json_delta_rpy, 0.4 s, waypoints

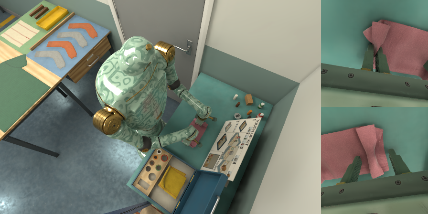R 364 24 24, 0 4 -100, 1 -100 -4, 60. L 367 187 20, 1 1 -100, 1 -100 -1, 7. Base. Camera 447 -332 1288, -28 33 -90, 83 55 -6

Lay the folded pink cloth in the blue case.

{"right": {"position": {"x": 0.0, "y": -0.1, "z": -10.0}}, "left": {"position": {"x": 0.3, "y": -0.2, "z": 0.2}, "grip": 0.05}}
